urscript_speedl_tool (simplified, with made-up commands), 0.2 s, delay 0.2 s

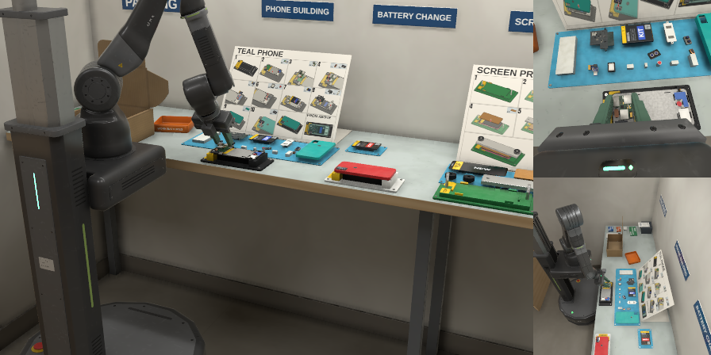R -131 595 1851, 25 81 53, 91 0 -42, 33. Camera 646, 0 36 93, 100 0 0

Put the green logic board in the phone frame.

speedl(in_tool([-0.004, -0.004, 0.006, 0.00, 0.00, 0.00]), a=5)
rq_move(190)
